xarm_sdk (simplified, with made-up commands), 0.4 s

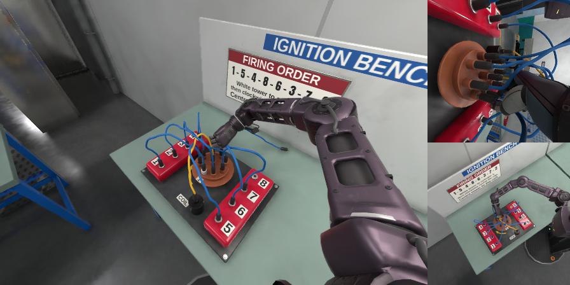R 564 -114 954, 44 53 -73, -80 60 -4, 0, tips 12 30 105, 13 48 106, 6 37 56, -8 33 51, -18 32 46. Base. Camera 129 -20 1424, 68 -15 -72, -22 -98 0
arm.set_servo_cartesian([564.5, -114.4, 954.5, -176.7, 43.2, -124.7])
arm.set_gripper_position(0)
arm.move_thumb(11.8, 30.1, 104.6)
arm.move_index(13.3, 47.8, 106.0)
arm.move_middle(5.7, 37.1, 56.0)
arm.move_ring(-7.9, 33.4, 50.6)
arm.move_little(-17.5, 32.4, 46.1)
base.move(0.0, 0.0, 0.0)

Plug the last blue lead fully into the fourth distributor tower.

arm.set_servo_cartesian([564.7, -114.5, 945.2, -174.9, 43.6, -123.5])
arm.move_thumb(16.8, 63.2, 87.0)
arm.move_index(20.3, 15.2, 86.4)
arm.move_middle(5.7, 37.0, 53.8)
arm.move_ring(-8.0, 33.9, 48.9)
arm.move_little(-17.3, 32.9, 44.2)
base.move(-0.2, -0.1, 0.0)
